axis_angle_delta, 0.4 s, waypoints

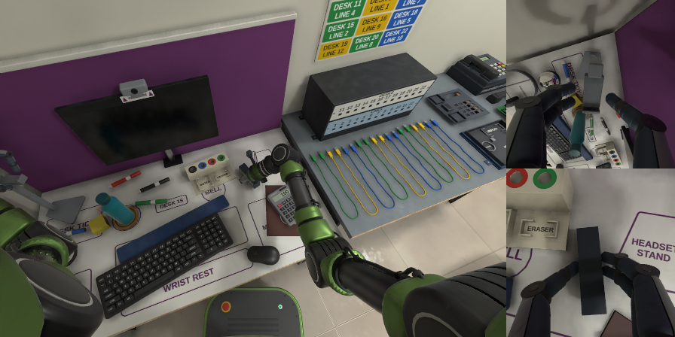R 601 16 776, 40 30 -87, 60 -80 0, 29, tips 0 -23 145, 12 23 147, -12 23 147. L 454 724 1002, 0 0 -100, 100 -2 0, 43, tips 0 31 146, 12 -30 147, -12 -30 147. Base. Head 0 57. Camera 104 3 1597, 54 0 -84, 0 -100 0

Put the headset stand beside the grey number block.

right position: -1.4 -1.0 2.9; gripper: 4.1; thumb: 0.0 -0.7 0.0; index: 0.0 0.6 0.0; middle: 0.0 0.7 0.0
left position: 0.0 0.0 -1.4; rotation: 0.81 -0.57 -0.14 0.1; gripper: 2.8; thumb: 0.0 -0.8 0.0; index: 0.0 0.8 0.0; middle: 0.0 0.8 0.0
base: 0.0 0.0 0.0
head: 0.1 0.0
